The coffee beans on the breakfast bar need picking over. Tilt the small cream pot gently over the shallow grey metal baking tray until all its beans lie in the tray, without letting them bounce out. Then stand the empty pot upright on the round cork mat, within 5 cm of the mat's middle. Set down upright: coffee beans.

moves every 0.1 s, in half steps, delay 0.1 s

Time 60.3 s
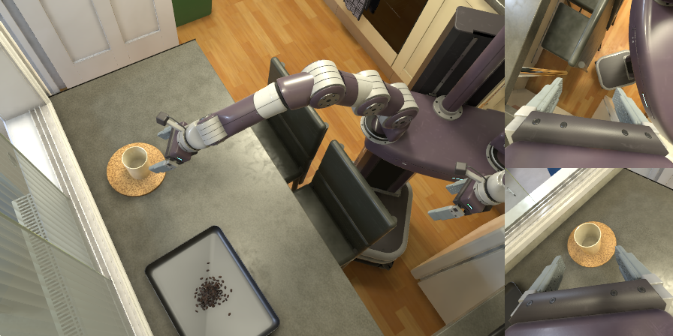C565 R447755378432573507511500599094e549689393 L637751346468594512564512575094e695657381

hold
R502496500
hold
hold
hold
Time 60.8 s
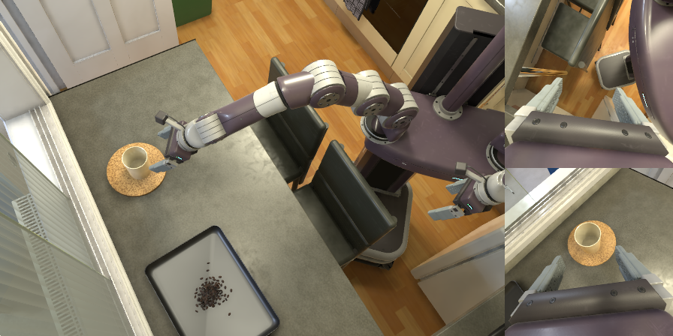C565 R447754378433574507511500599094e549689393 L637751346468594512564512575094e695657381

hold
hold
hold
hold
hold
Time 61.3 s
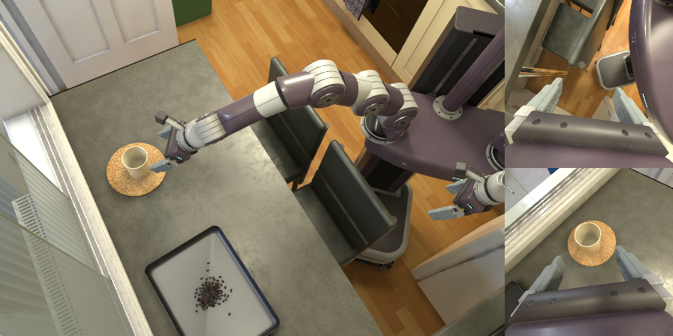C565 R447754378433574507511500599094e549689393 L637751346468594512564512575094e695657381

hold
hold
hold
hold
hold
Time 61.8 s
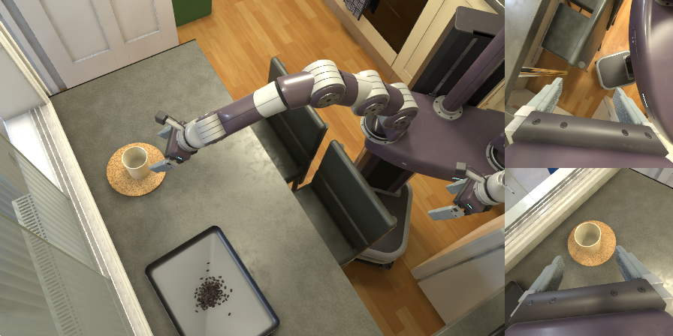C565 R447754378433574507511500599094e549689393 L637751346468594512564512575094e695657381

done
